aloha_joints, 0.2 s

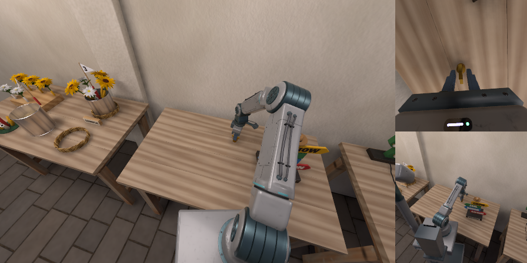R joints 23 58 20 87 -27 40 -53, 633 -97 47, 1 0 -100, -89 46 -1, 26. Torso joints 555. Base. Camera 2 150 804, 66 0 -75, -1 -100 0
[0.399, 1.015, 0.353, 1.510, -0.479, 0.695, -0.926, 0.24, 0.555, 0.000, 0.000, 0.000]

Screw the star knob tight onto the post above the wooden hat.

[0.394, 1.038, 0.344, 1.502, -0.483, 0.677, -0.919, 0.22, 0.555, 0.000, 0.000, 0.000]
